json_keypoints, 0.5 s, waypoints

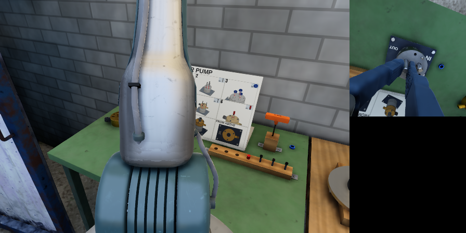R 447 174 116, 0 3 -100, 4 100 3, 10. Base. Camera -131 -104 601, 77 37 -52, 43 -90 -2
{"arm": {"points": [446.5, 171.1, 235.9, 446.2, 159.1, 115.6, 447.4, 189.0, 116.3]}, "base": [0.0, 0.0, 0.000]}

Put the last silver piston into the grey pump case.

{"arm": {"points": [446.2, 170.6, 204.5, 446.2, 163.3, 84.2, 447.0, 183.6, 84.7]}, "base": [0.4, -0.5, 0.000]}
